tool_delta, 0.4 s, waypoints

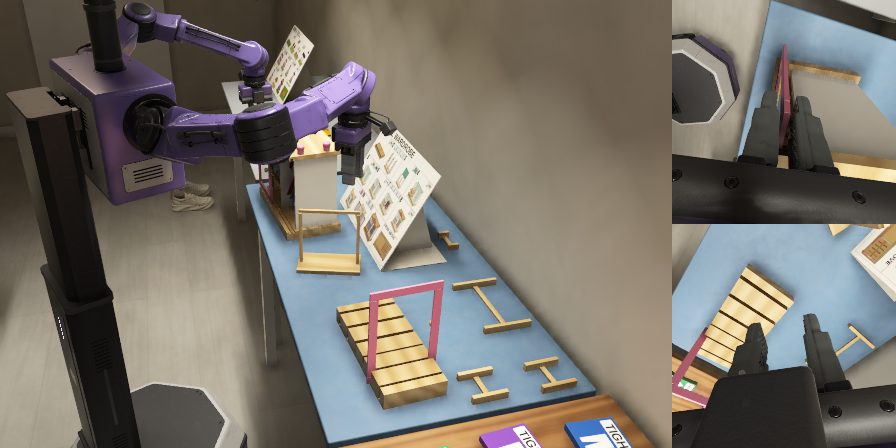R 41 616 1330, 0 100 0, 41 0 91, 34. L -243 720 1942, 1 100 0, 94 0 34, 14. Base. Camera 962, 0 49 87, 100 -1 0

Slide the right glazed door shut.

R500500500 L537500512491500500500 B500500500
